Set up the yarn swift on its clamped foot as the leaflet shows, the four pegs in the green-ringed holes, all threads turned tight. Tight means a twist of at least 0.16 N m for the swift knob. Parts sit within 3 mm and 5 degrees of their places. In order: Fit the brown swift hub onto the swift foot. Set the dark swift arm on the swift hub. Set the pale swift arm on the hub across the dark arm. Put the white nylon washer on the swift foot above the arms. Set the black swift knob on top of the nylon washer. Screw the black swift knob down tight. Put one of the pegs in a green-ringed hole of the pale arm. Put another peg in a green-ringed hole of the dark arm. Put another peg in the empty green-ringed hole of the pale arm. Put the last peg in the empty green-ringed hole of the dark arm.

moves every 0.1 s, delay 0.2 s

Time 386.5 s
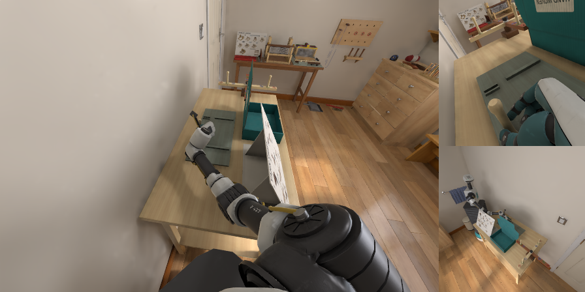C545 R476639427450557565579500561003t515534624i515561625m506543574r490540566l479539560e513619307 E460542

Rt501513496i502488496r500500497l501500497
Rm500500497r500500497
Rt501512496i502488496m500500497r500500497l501501497
Rm500500497r500500497
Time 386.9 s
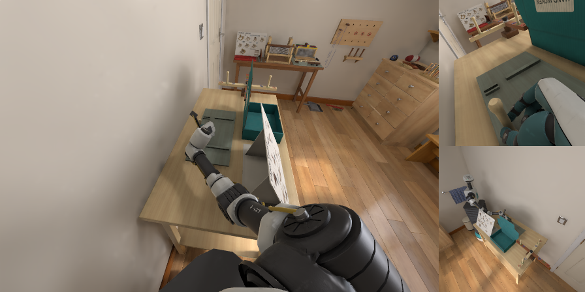C545 R476639427450557565579500561001t515536624i516559625m506543571r490540563l479539557e513619307 E460542

Rm500500497r500500497l500500498
Rm500500497r500501497l500500498
R500493499
R500486499m500500497r500501498l500501498
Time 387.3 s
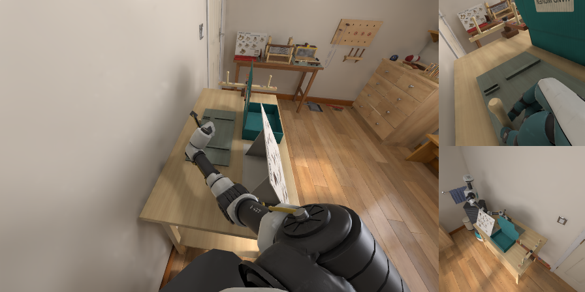C545 R476639427450557565579500561001t515536624i516559625m506544567r490540560l479540554e513619307 E460542

R497473500
R492461502
R486452503500498500500m500501498r499501499l500501499
R482448504500497499500
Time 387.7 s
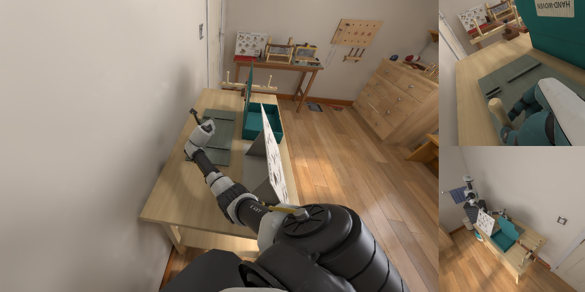C545 R476632427450557565579500561001t515536624i516559625m507544564r490541557l478541552e512617308 E460542

R481446505500496499500
R482444506500496500500r500502499
R484445506500494500500
R485443505500492500500
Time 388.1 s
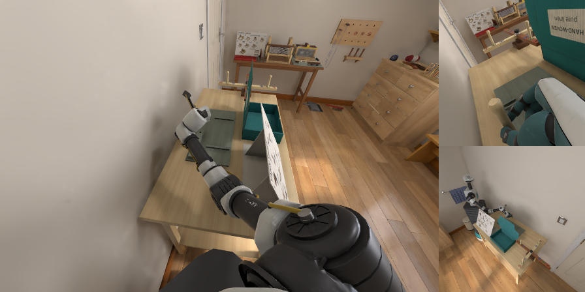C545 R469612429447557563576500565001t515536624i516559625m507545563r490542556l478542551e505610314 E460542

R488443505500489500500
R491442505500487500500
R495442505500485500500
R497441506500484500500
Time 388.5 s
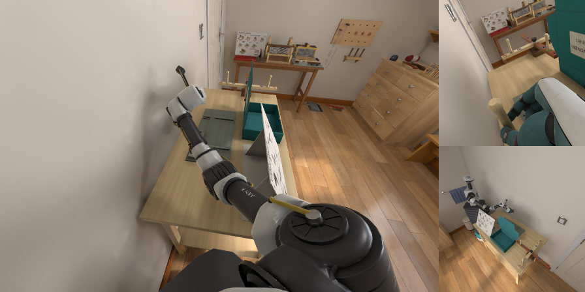C545 R463590432440557555568500574001t515536624i516559625m507545563r490543556l478542551e501600321 E460542

R499441507500485500500
R499441507500486500500
R498441508500488500500
R497441509500491500500
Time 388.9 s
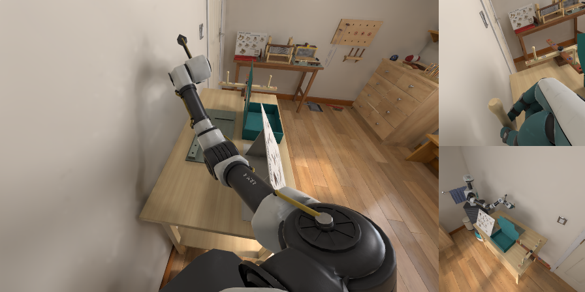C545 R461568435430558542551500586001t515536624i516559625m507545563r490543556l478542551e502584330 E460542

R496446508501494500500
R495453506501496500500
R496467504500497500500
R498482501
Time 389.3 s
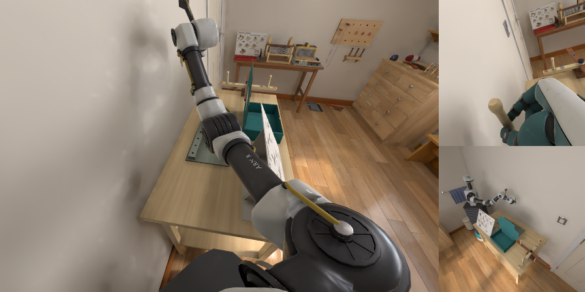C545 R460546438425558533540500592001t515536624i516559625m507545563r490543556l478542551e499563335 E460542

hold
R500498498
hold
hold
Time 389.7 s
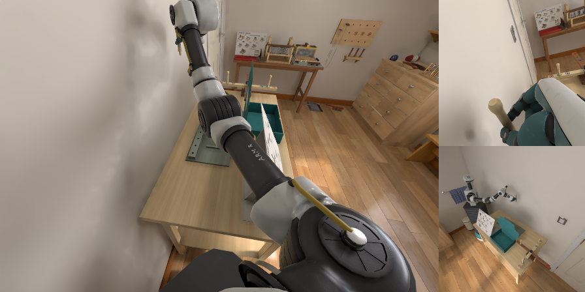C545 R459540440424558531538500592001t515536624i516559625m507545563r490543556l478542551e499558335 E460542

hold
R500498497
hold
hold
hold
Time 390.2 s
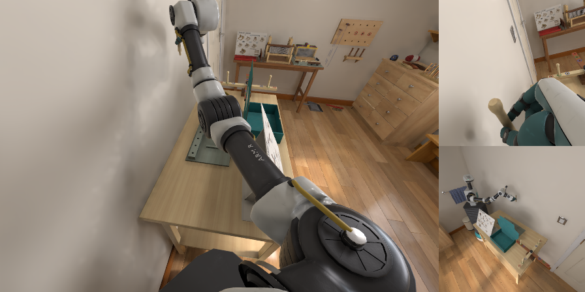C545 R459540439424558531538500592001t515536624i516559625m507545563r490543556l478542551e499559335 E460542

B499499500
Rt502512496 B497497501
B494495503
B490492505
B486489507
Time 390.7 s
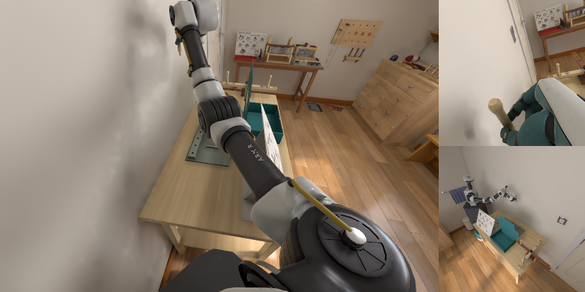C545 R459540439425558531538500592001t515536624i516559625m507545563r490543556l478542551e500559335 E460542

B482486508
B479483509
R500498497 B476481510
B474479512
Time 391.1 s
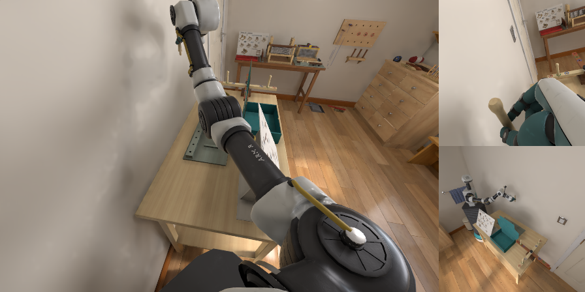C545 R459540439424558531538500592001t516536624i516559625m507545563r490543556l478542551e501559335 E460542

B471477513
B468474514
B466472515
B465471516
